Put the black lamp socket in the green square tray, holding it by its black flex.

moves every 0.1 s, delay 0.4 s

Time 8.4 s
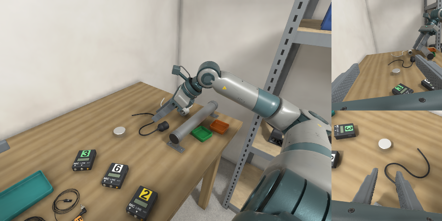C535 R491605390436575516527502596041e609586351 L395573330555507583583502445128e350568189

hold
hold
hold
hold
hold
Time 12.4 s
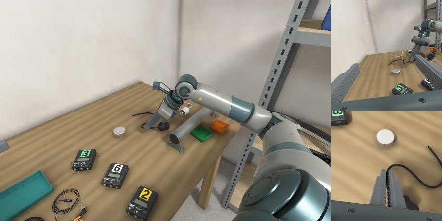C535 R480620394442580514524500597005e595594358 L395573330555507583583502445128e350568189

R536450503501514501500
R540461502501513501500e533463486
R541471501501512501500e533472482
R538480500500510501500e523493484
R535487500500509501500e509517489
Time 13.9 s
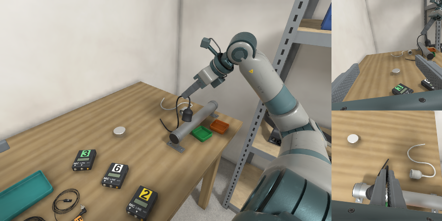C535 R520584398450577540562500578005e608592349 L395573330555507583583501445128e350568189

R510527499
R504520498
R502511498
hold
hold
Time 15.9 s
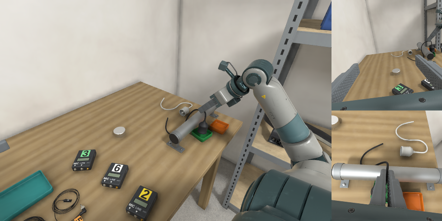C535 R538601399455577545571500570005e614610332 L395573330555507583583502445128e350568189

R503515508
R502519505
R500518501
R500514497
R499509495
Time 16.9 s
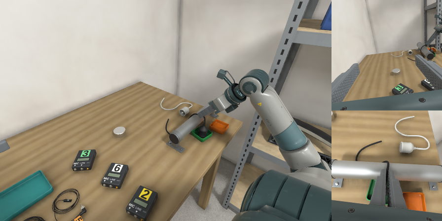C535 R539609401455577545571500570005e614615328 L395573330555507583583502445128e350568189

R500499499500500500535
hold
hold
hold
hold
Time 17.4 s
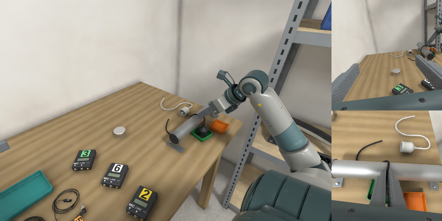C535 R539610401455577545571500570005e614615328 L395573330555507583583502445128e350568189

R501495498
R502490498
R503481496
R504472495
R506461492e507474514
R508454490e514463513
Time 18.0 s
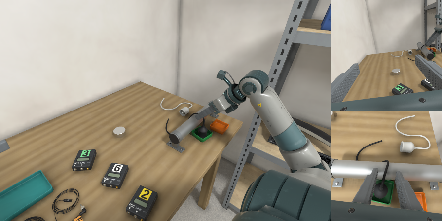C535 R539610401455577545571500570040e614615328 L395573330555507583583502445128e350568189

R510452489e514462513
R510456488e511467512
R508466490e507475509
R506476493e507480505
R503486495
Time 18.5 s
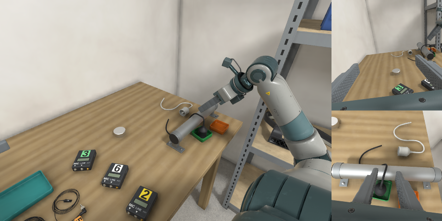C535 R541596399455577545571500570040e616608332 L395573330555507583583502445128e350568189

hold
hold
R500498499
hold
hold
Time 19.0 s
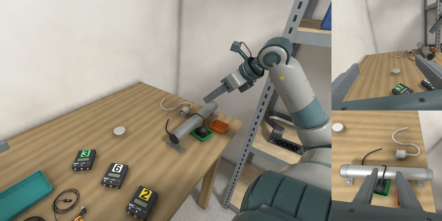C535 R544585396455577545571500570040e619598335 L395573330555507583583502445128e350568189

hold
hold
hold
hold
hold
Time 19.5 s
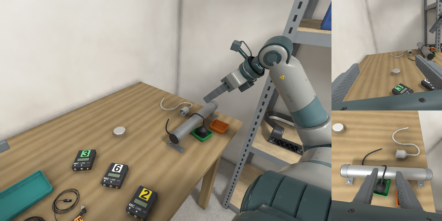C535 R544585396455577545571500570040e620597335 L395573330555507583583502445128e350568189

hold
hold
hold
hold
hold
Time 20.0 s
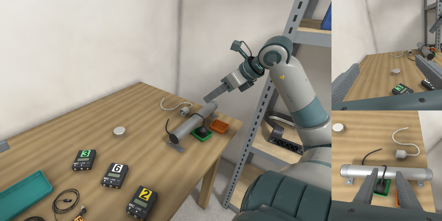C535 R544585396455577545571500570040e620597335 L395573330555507583583502445128e350568189

done
